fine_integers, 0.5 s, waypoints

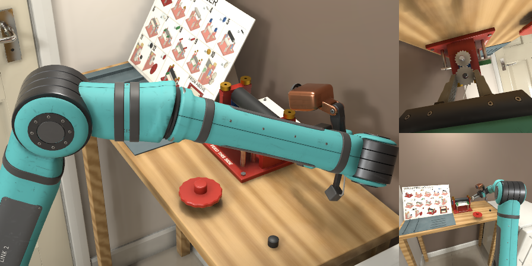R 737 -193 107, 10 92 -37, -99 11 0, 38. Base. Camera -31 -902 837, 49 66 -57, 81 -59 0
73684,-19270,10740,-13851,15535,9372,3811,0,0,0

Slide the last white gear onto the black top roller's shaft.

73838,-18444,10754,-13850,15543,9377,2707,-4,1,3
